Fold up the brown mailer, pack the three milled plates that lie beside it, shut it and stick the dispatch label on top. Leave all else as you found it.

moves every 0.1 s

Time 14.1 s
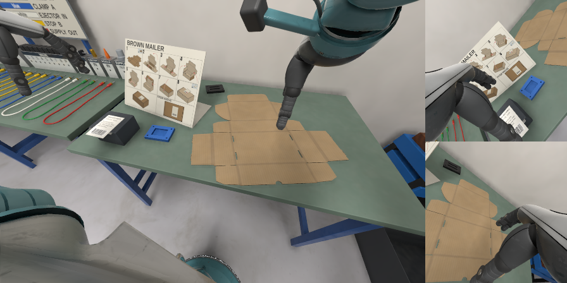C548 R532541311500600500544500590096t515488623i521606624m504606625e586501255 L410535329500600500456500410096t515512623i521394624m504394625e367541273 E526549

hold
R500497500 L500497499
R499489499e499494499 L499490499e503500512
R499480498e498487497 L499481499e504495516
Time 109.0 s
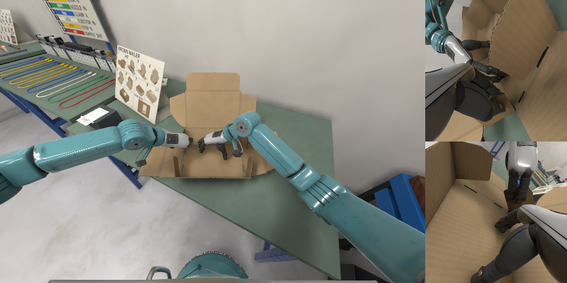C548 R496621341499600501408498538092t515491624i521599626m505597624e567590283 L465612348499579561400501498000t514459623i521448625m504447625e384562280 E500549

L500497514
L500496514
L499498509
hold
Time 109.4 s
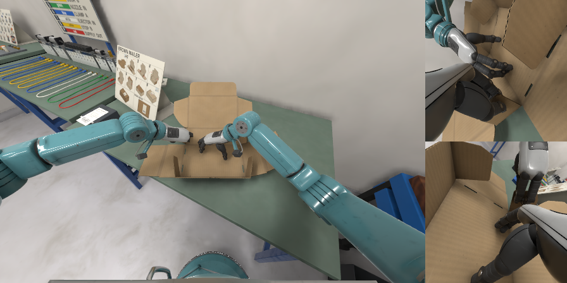C548 R496621341499600501408498538092t515491624i521599626m505597624e567590283 L465610352499580560400500498000t515459623i521448625m504447625e386561282 E500549

hold
Lt506473487i498516492m500509495
Lt502491497i499506498m500503499
Lt500501500i500499500m500499500
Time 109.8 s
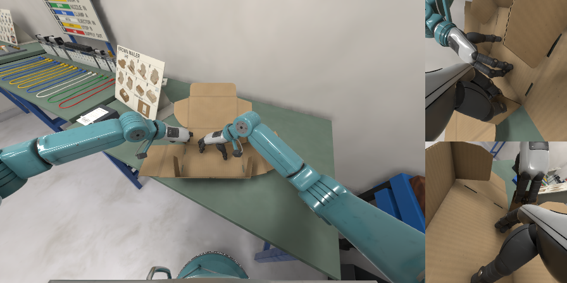C548 R496621341499600501408498538092t515491624i521599626m505597624e567590283 L465610353499580560400500498000t515461624i522448625m504447625e386561282 E500549

L500501502t500501500
Lt500501500i500498500m500498500
Lt500501500i500498500m500497500
Lt500505500i500494500m500494500
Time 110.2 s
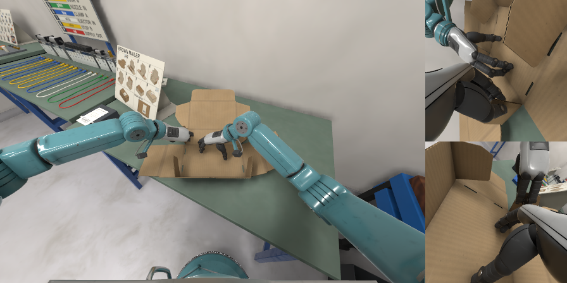C548 R496621341499600501408498538092t515491624i521599626m505597624e567590283 L465610353499580560400500498004t515463624i522445625m504444625e386561282 E500549

Lt500506500i500494500
Lt500504500m500496500
hold
Li499499500
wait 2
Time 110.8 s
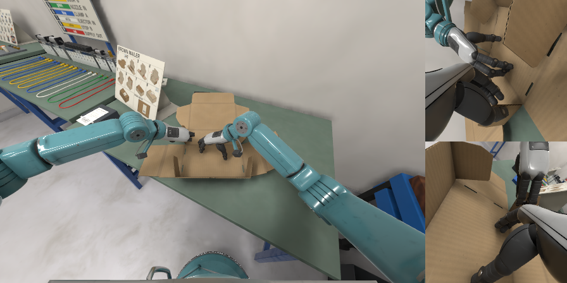C548 R496621341499600501408498538092t515491624i521599626m505597624e567590283 L465610353499580560400500498014t515468624i521439625m504439625e386561282 E500549

hold
L499501507492500500500
L498500513484500500500
L499498516481500500500
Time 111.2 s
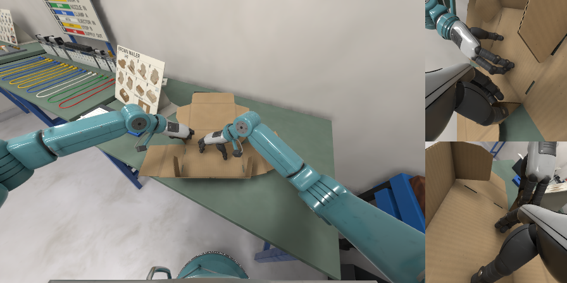C548 R496621341499600501408498538092t515491624i521599626m505597624e567590283 L464610355499588548400500498014t515468624i521439625m504439625e388558285 E500549

L500498514482500500500
L500499509489500499500
hold
hold
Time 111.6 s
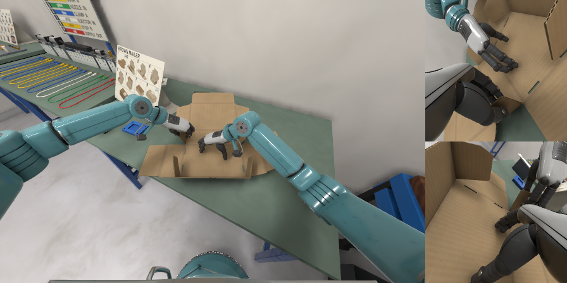C548 R496621341499600501408498538092t515491624i521599626m505597624e567590283 L464610357500593536400500498014t515468624i521439625m504439625e394557290 E500549

hold
Lt500498500i500501500m500503500
Lt500496500i500503500m500505500
Lt500496500m500505500
Lt500496500i500504500m500505500
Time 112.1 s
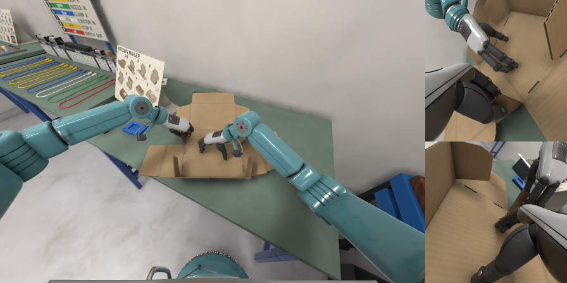C548 R496621341499600501408498538092t515491624i521599626m505597624e567590283 L464610357499593536400500498007t515465624i521442625m504444625e394557290 E500549

Lt500496500i500504500m500505500
Lt500496500i500504500m500505500
Lt500498500i500504500
Lt500501500i500504500m500500499
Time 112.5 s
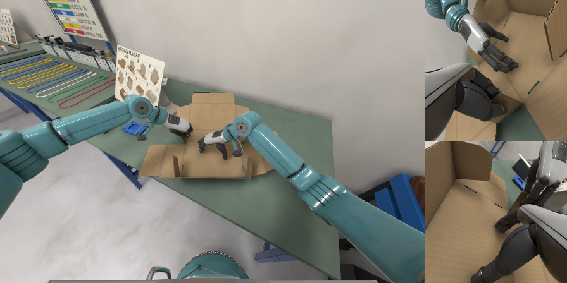C548 R496621341499600501408498538092t515491624i521599626m505597624e567590283 L464610357499593536400500498001t515463625i521447625m504447626e394557290 E500549

Lt501493498i500503499m500504498
Lt502478492i499511495m501508496
Lt504466483i499518490m501512494
Lt505464480i499521488m501514492
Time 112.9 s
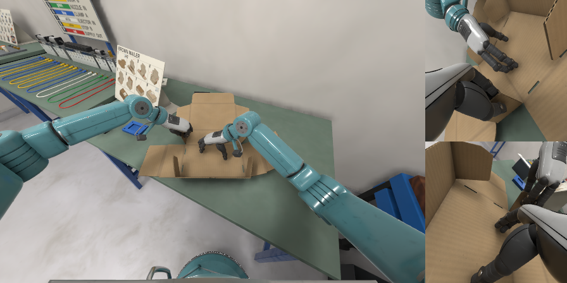C548 R496621341499600501408498538092t515491624i521599626m505597624e567590283 L464610357499593536400500498000t515460624i520448624m504448626e394557290 E500549

Lt505464480i499521488m501515492
Lt505465481
hold
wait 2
L500502497506500501500
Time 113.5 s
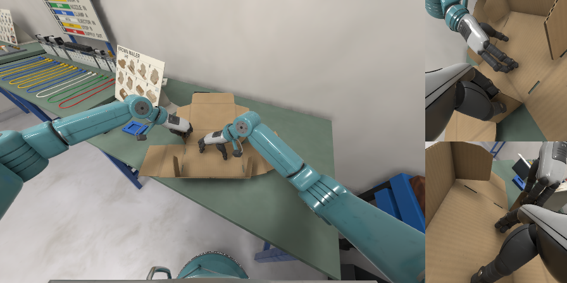C548 R496621341499600501408498538092t515491624i521599626m505597624e567590283 L464610358500593536400500498000t515460624i521449624m505448626e394557290 E500549

L500502493513500501500
L500503490516500501500
L501504489515500500500e485502487
L501505487511500500500
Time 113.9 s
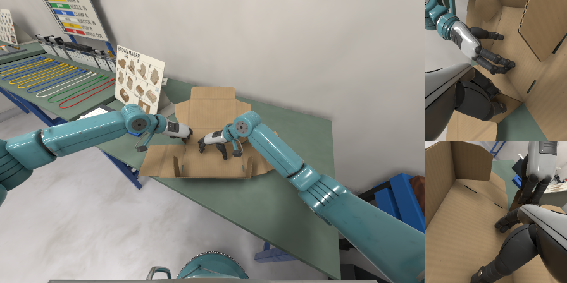C548 R496621341499600501408498538092t515491624i521599626m505597624e567590283 L465610355499583555400500498000t515460624i521449624m505448626e387558285 E500549

L501507484506500500500
L500509484503500500500
L500512484500500500500
L500514485
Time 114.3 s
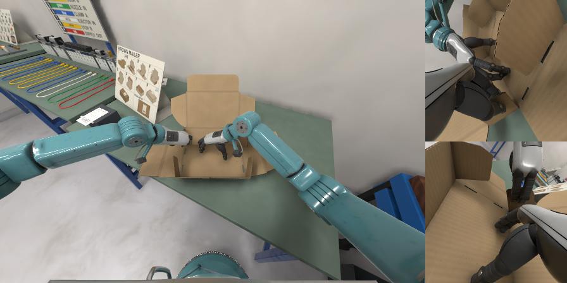C548 R496621341499600501408498538092t515491624i521599626m505597624e567590283 L465611349499579562400500498000t514460624i521449624m505448625e384560280 E500549

L500515486t507465480i498520489
L499512491
hold
hold
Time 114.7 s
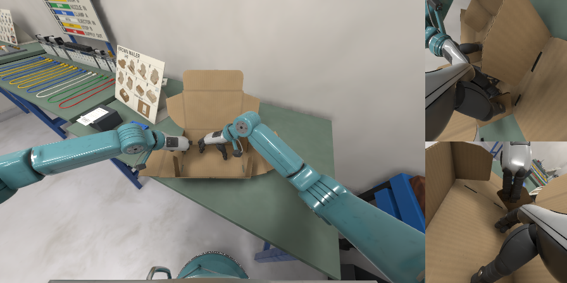C548 R496621341499600501408498538092t515491624i521599626m505597624e567590283 L465614345499579562400500498000t513460624i521449624m505448625e383562279 E500549

Lt509465481
hold
R503506499t500512503i500492501m499495502
R503494499t501527503i500483501m499490501
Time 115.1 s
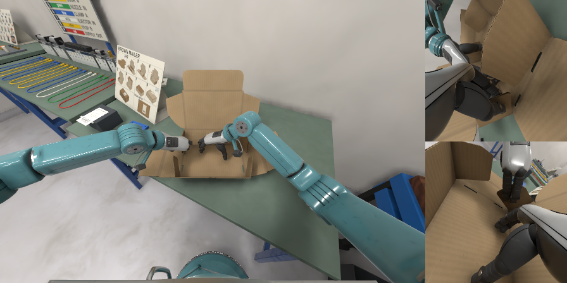C548 R496621340499600501408499538090t515493624i521597626m505598624e567590283 L465614345499579561400501498000t513460624i521449624m505448625e383562278 E500549

R502482497499503499500t502540500i499474500m499484500 Lt510464480m500514493
R499473491500507500500t502538497i499477499m500486500 L499506499
R499475484501512501500t502527493i500482497m500488499
R499483479501516501500t499491499i501501499m500491501
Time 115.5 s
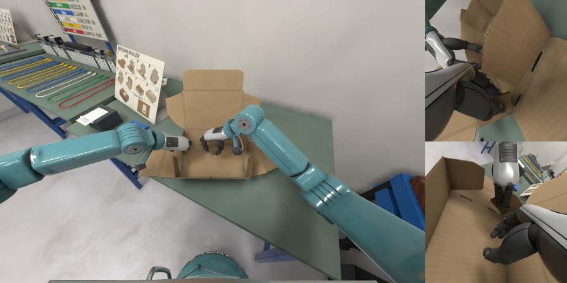C548 R497612336499600501412499547022t517537623i520568625m504580625e569590282 L465614345499579561400501498000t514460624i521449624m506448625e383562278 E500549

R500490478501518501500
R499495485501512501500t498483502
hold
R500500500
